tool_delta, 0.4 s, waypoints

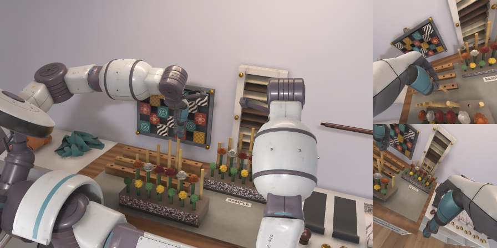R 274 491 996, 0 100 0, 36 0 93, 119, tips 21 -14 152, 30 130 154, 6 130 155. L 5 569 1308, 1 100 -3, -4 -3 -100, 0, tips 23 -49 152, 30 -68 151, 6 -69 148. Base. Camera 860, 2 38 93, 100 -5 0

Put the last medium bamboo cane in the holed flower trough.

R500500500500500500500 L557568517500501498500t500495498i500502499m500503499 B500500500
